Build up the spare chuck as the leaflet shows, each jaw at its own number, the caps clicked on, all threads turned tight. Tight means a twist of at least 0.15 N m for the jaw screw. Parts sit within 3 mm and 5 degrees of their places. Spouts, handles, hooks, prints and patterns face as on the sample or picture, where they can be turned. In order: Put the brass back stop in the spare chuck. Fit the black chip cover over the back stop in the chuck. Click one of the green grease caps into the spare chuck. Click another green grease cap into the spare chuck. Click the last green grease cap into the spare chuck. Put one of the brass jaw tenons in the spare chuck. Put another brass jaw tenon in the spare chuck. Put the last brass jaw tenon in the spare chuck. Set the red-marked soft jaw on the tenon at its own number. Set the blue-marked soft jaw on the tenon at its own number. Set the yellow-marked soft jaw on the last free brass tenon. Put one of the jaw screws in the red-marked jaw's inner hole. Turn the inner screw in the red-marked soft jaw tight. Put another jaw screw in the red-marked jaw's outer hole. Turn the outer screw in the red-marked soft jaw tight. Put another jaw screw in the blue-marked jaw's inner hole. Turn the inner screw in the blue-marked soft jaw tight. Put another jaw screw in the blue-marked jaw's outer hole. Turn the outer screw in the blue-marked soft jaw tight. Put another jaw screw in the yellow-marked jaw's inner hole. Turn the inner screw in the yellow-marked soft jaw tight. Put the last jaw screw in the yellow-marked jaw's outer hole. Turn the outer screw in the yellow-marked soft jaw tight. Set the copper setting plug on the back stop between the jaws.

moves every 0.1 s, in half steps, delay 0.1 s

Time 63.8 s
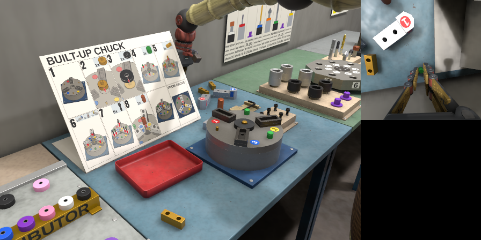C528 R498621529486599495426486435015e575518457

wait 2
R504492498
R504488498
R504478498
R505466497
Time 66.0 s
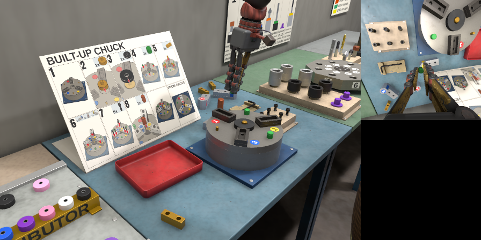C528 R545593479484599496426485435015e605454426

R476484372497500499500
R464490375
R452492381
R443496390
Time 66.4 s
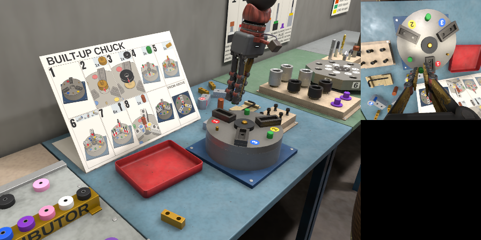C528 R540591454485599495425486435015e606447412

R443504405
R445510422
R459514447
R471516467
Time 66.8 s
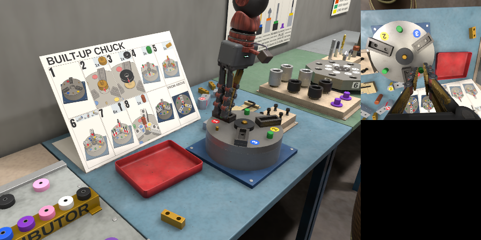C528 R529593435485599495425486435015e601446404

R488512484
R497508493
hold
hold
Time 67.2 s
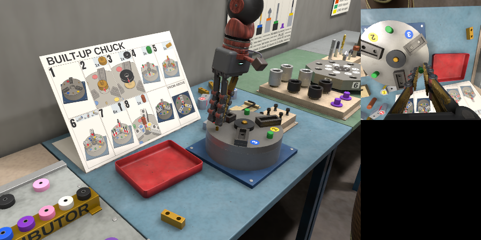C528 R526596432485599494425485435015e598448403

hold
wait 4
R501498502
hold
hold
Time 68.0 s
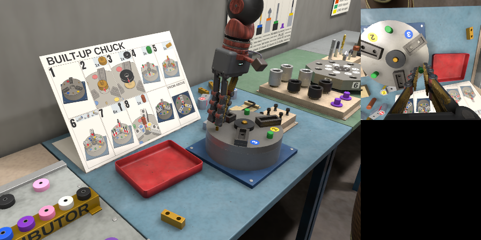C528 R526596432485599494425485435015e597448403

hold
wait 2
R502500499498500501500
R502504499
R503508501
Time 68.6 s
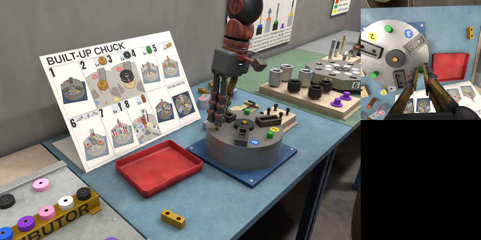C528 R526596433485599494425484435015e597449404

R503508501
R504506498
R504508498
R502512499
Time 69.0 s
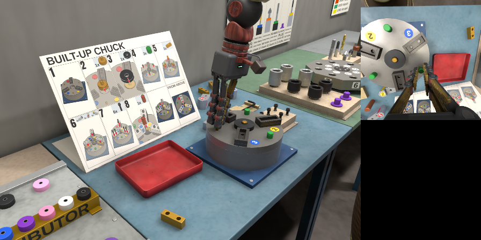C528 R526598433484599493426484435015e596450404

R502516499
R502520499
R502522499
R502518499
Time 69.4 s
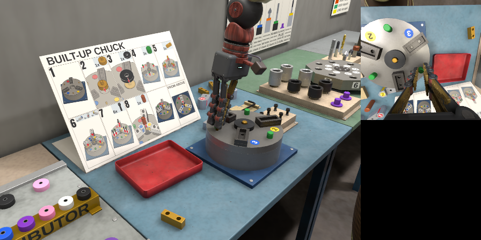C528 R526599433485599494426484435015e595451405

R502514499500502500500
R500518500
R500520500
hold
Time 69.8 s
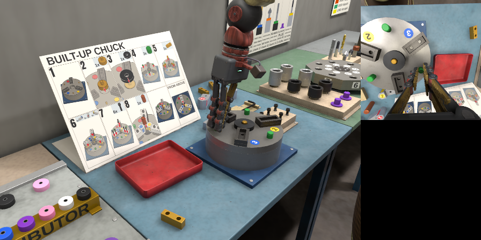C528 R526600433485599494425485436014e594451405

hold
R502510499
R502500499500500500511
R502498499
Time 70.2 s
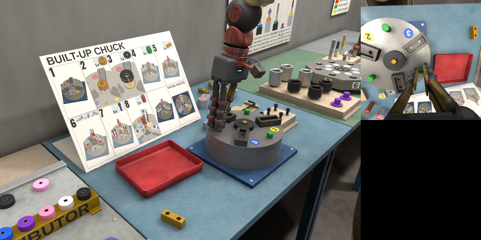C528 R526600433485599494425485436014e594451405

hold
R502498499499500503500
hold
R503496501
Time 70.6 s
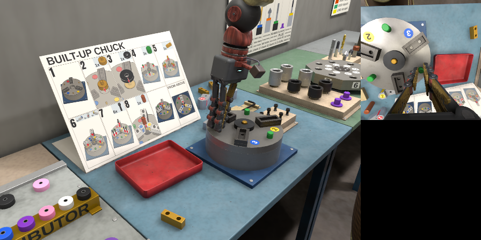C528 R526600433485599494425485436018e595451405

hold
R504490498
R501488497
R500476496
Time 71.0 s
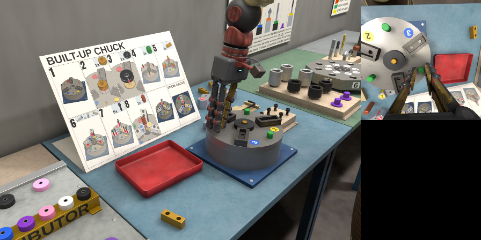C528 R526600433485599493425484436026e595451405

R497466490500498500505
R486460467502496499500
R474464441501494497500
R461478414502490495500
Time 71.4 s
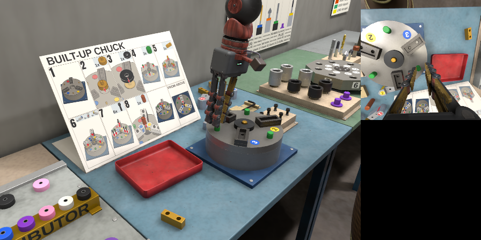C528 R525595430485599494426485435025e597448402

R451492399504488494500
R445508386503486492500
R446516384503484492500
R446524384503482492500
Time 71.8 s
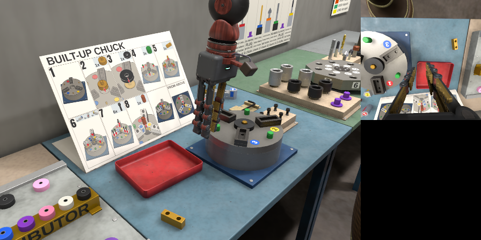C528 R515593411490599495430490429031e591448393

R447530386504482494500
R447538390504482494500
R451546395502484495500
R458550409503488496500
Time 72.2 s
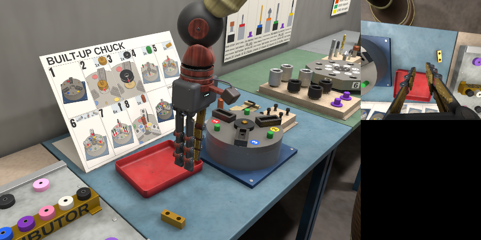C528 R504600388497600498439497421031e580455382

R466550425501490497500
R479544452
R490538474500496500500
R498522492
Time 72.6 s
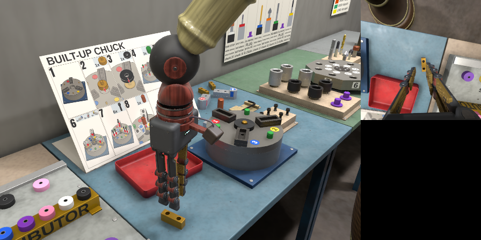C528 R496610372500600500445500416031e569465374

R501510497
hold
hold
hold
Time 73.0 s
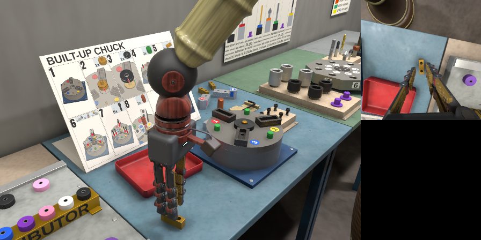C528 R496614371500600500446500416031e568467373

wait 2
R502502499
R501508497
R501518497
R501526497
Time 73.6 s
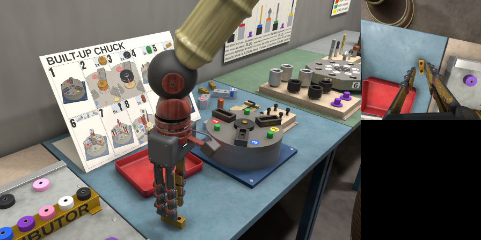C528 R495615371500600500446500416031e567468373

R504524498
R502514499
R502502499
hold
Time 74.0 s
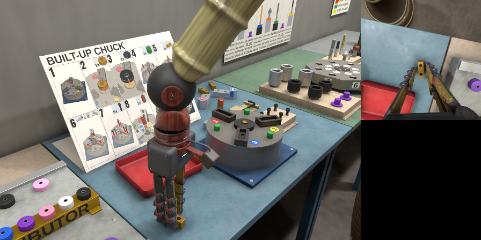C528 R495620370500600500446500416030e565471373

R504496498500500500478
hold
hold
hold
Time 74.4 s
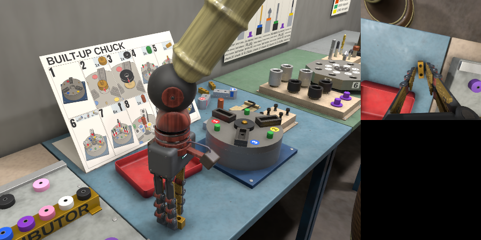C528 R496620370500600500446500416031e565471373

hold
hold
hold
hold
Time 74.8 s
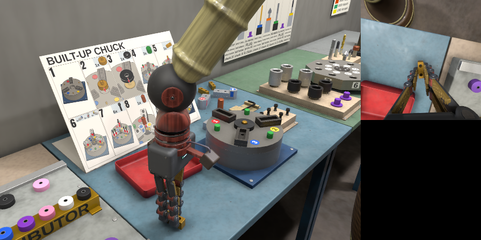C528 R495620370500600500446500416016e565471373

hold
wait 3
R502494499
R502488499
R503476501
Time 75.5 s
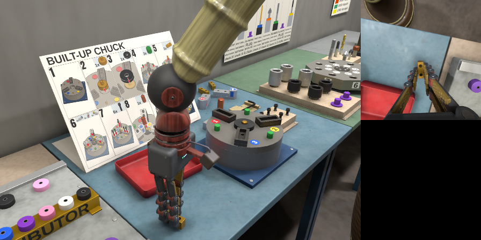C528 R495620370500600500446500416016e565471373

R505464506
R512446521500502500500
R521432539502504499500
R531426560503506496500
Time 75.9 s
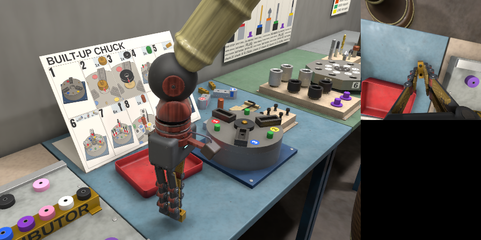C528 R496614372500600500446500416016e568467374

R538430579502508495500
R545436594504510494500
R550440603504510494500
R551446606504510494500
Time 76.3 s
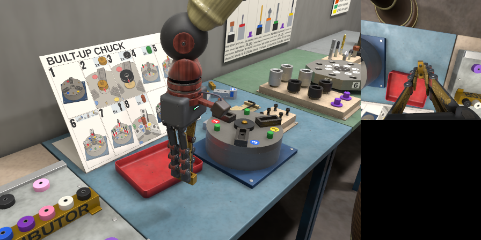C528 R503601387502600501441502419016e577457381

R553452610505510493500
R554460612505510493500
R554466612505510493500
R555470614505510493500
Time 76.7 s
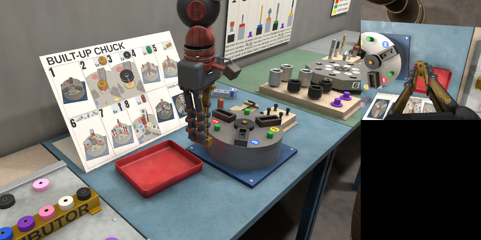C528 R513592409506600503436506423016e585451390

R555476614505510493500
R555482614504510494500
R552490608504508494500
R546500595505506496500
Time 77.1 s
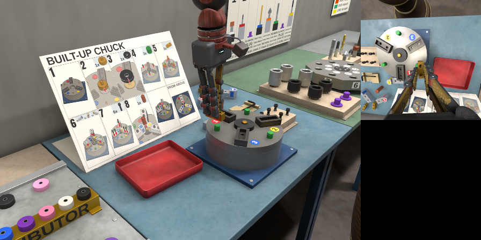C528 R523587432510599504431510428016e590449399

R540510578503504496500
R528518553503504496500
R517520532
R509516514
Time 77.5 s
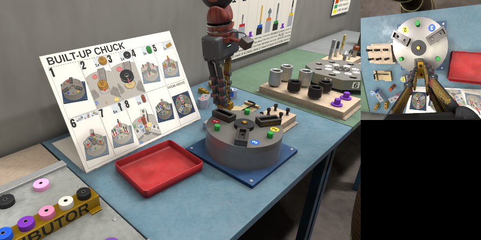C528 R531589448513599505429513431016e591451407

R504508505
hold
R502498499
hold
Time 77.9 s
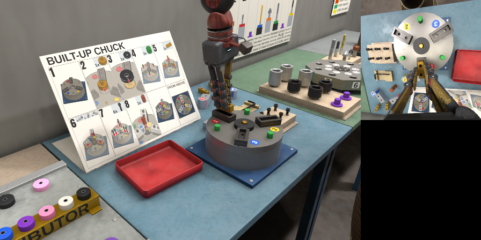C528 R532592450514599506429514431016e590452408

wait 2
R504496498
R504500498
R504504498
R504506498
R502506499
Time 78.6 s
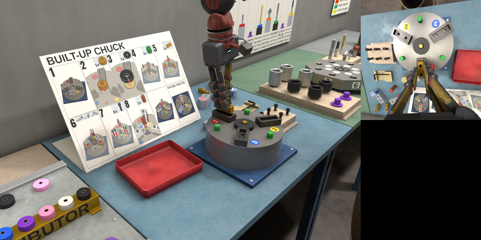C528 R532593450514599506429514431016e590453408

R499502498
R496500500499502503500
R496500500497502508500
R500502500495500513500
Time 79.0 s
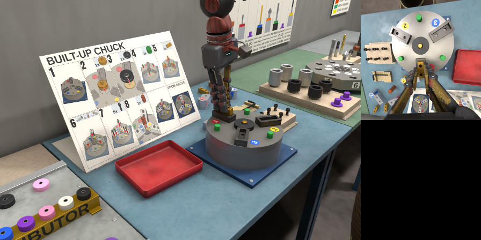C528 R531594450514599506428514432016e589454409

R503504501494500516500
R505508502494500516500
R505512502495500513500
R504514500496500511500
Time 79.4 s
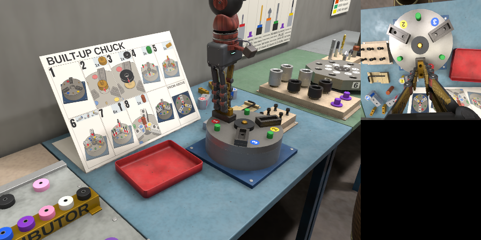C528 R532595450505600502428505431016e592452410

R504518500
R504520498
R504518498
hold
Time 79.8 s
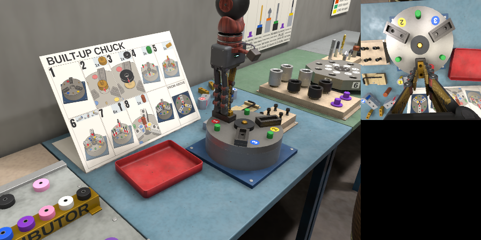C528 R532597450501600500428501431016e593452411

hold
R504504498
R504500498500500500510
R504498498498500501509
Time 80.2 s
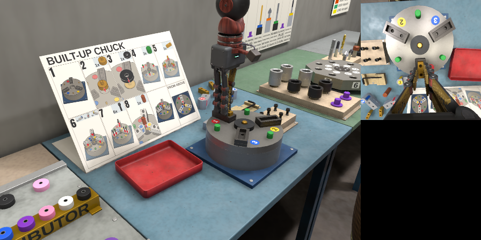C528 R532597450500600500428500431016e593452411

hold
hold
hold
hold
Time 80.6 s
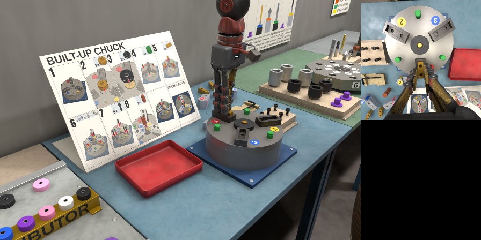C528 R532597450500600500428500431018e594452411

hold
R504494500
R503490501
R503480505
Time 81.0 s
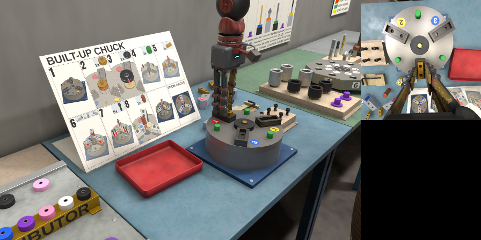C528 R532597450500600499428500431025e594452411

R501470515500502500505
R500466542
R498470570500502500500
R495482596501504502500
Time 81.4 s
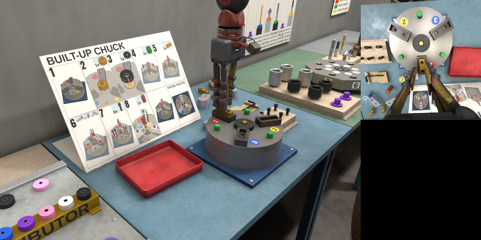C528 R532592454500600499427500432025e595451412

R496492611500506500500
R496502620502506499500
R494506625503506501500
R496514624503508501500
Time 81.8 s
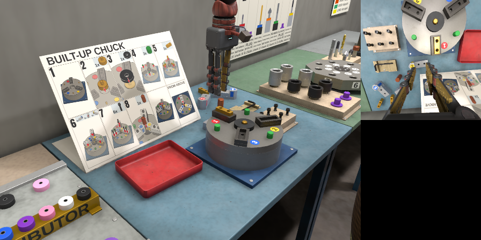C528 R531591476500600499425499434030e594456423

R496516624503508501500
R496522624503508501500
R494524625503506501500
R495530622503508501500
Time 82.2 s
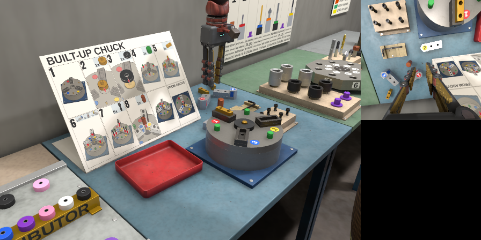C528 R529595501500600499421499438030e590468437

R494534621503508501500
R494538616503506501500
R496540611503504501500
R497544595503504501500
